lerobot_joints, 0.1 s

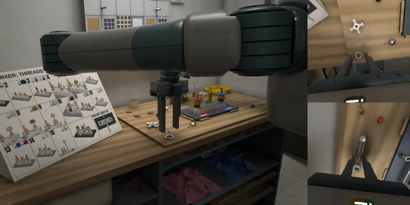R joints 77 17 -76 69 -114 87 -47, 781 -101 47, 20 1 -98, -97 -11 -20, 32. L joints 84 40 -93 129 -98 88 -87, 457 154 54, 0 0 -100, 5 -100 0, 48. Torso joints 653. Base. Camera -225 639 398, 81 -50 -29, -53 -85 0
{"right_j1.pos": 77.2, "right_j2.pos": 17.4, "right_j3.pos": -75.8, "right_j4.pos": 68.5, "right_j5.pos": -113.6, "right_j6.pos": 86.6, "right_j7.pos": -47.3, "right_grip.pos": 25, "left_j1.pos": 84.3, "left_j2.pos": 40.0, "left_j3.pos": -92.6, "left_j4.pos": 129.4, "left_j5.pos": -97.7, "left_j6.pos": 87.9, "left_j7.pos": -87.2, "left_grip.pos": 38, "t1.pos": 652.9, "forward.pos": 0.0, "left.pos": 0.0, "turn_left.pos": 0.0}

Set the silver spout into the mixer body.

{"right_j1.pos": 76.4, "right_j2.pos": 17.4, "right_j3.pos": -76.1, "right_j4.pos": 68.4, "right_j5.pos": -114.1, "right_j6.pos": 85.7, "right_j7.pos": -47.4, "right_grip.pos": 25, "left_j1.pos": 84.3, "left_j2.pos": 40.0, "left_j3.pos": -92.6, "left_j4.pos": 129.4, "left_j5.pos": -97.7, "left_j6.pos": 87.9, "left_j7.pos": -87.2, "left_grip.pos": 38, "t1.pos": 653.0, "forward.pos": 0.1, "left.pos": -0.1, "turn_left.pos": 0.0}
